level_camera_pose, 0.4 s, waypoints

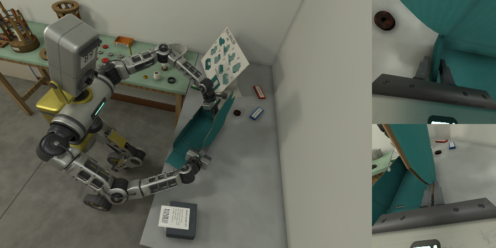R 163 852 523, 50 26 83, 86 -2 -51, 2. L 237 868 737, 41 87 -28, -55 0 -83, 26. Base. Camera 907, 6 79 61, 100 -7 0
R541713381550526583586498449002 L559717434541587472445500417026 B500500500

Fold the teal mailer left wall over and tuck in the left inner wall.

R541713381551526582585498448026 L559717434542587472445500417007
